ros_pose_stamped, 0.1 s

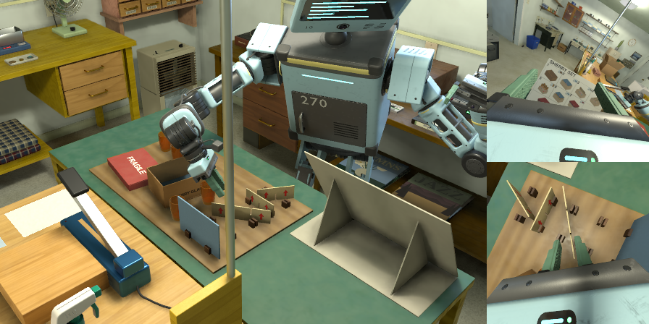R 582 -176 105, -10 53 -84, 97 23 3, 26. L 355 431 385, 97 -20 -11, -17 -96 24, 110. Base. Camera 1668 385 966, -77 -35 -53, -41 91 0
right_pose: {position: {x: 0.5823, y: -0.1764, z: 0.1048}, orientation: {x: -0.590, y: -0.756, z: -0.187, w: 0.213}}
right_gripper: {position: 0.0260}
left_pose: {position: {x: 0.3554, y: 0.4313, z: 0.3847}, orientation: {x: 0.746, y: 0.016, z: 0.649, w: 0.147}}
left_gripper: {position: 0.1100}
base: {forward: 0.0000, left: 0.0000, turn_left: 0.000}

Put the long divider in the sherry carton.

right_pose: {position: {x: 0.5864, y: -0.1657, z: 0.0979}, orientation: {x: -0.608, y: -0.745, z: -0.174, w: 0.214}}
left_pose: {position: {x: 0.3552, y: 0.4309, z: 0.3849}, orientation: {x: 0.746, y: 0.016, z: 0.649, w: 0.147}}
